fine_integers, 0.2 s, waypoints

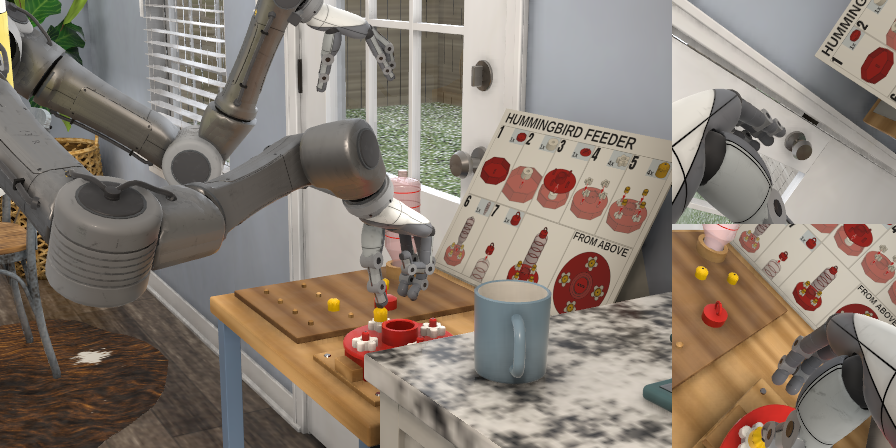R 627 -290 86, 0 0 -100, 86 51 0, 36, tips 14 25 134, 26 77 135, 7 77 135, -11 43 71. L 696 213 314, 19 26 -95, -98 3 -18, 104, tips 9 10 133, 25 -112 135, 6 -113 135, -11 -113 131. Base. Camera 280 -1519 508, 21 95 -25, 98 -22 -1
62730,-28951,8553,-15599,-27239,-9,3576,1435,2493,13411,2565,7700,13524,658,7678,13513,-1091,4341,7136,69633,21260,31370,-19835,19995,832,10370,877,991,13309,2491,-11246,13485,647,-11255,13532,-1138,-11321,13130,0,0,0

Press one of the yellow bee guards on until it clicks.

62699,-28992,7210,-15585,-27233,-31,3641,1459,2418,13435,2584,7631,13543,655,7684,13510,-1093,4341,7147,69751,21232,31270,-19842,20011,869,10370,877,989,13310,2492,-11246,13485,647,-11254,13532,-1139,-11321,13130,2,6,3
